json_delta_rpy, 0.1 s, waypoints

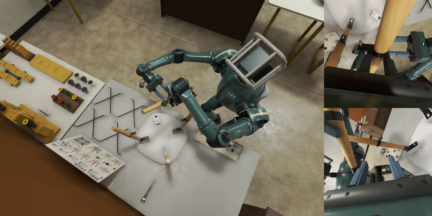R 490 -47 1053, -52 79 -33, 66 13 -74, 50. L 466 32 1146, 12 -24 -96, 34 -90 27, 27. Base. Camera 556 455 2003, -3 -40 -91, -98 20 -6

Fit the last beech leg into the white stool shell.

{"right": {"position": {"x": -0.1, "y": -0.2, "z": 0.0}, "rotation": {"roll": 0.3, "pitch": -0.9, "yaw": 0.2}}, "left": {"position": {"x": 10.6, "y": -12.5, "z": -25.3}, "rotation": {"roll": 5.7, "pitch": -2.3, "yaw": -1.5}, "grip": 0.00}, "base": {"forward": 0.3, "left": -0.1, "turn_left": 0.0}}
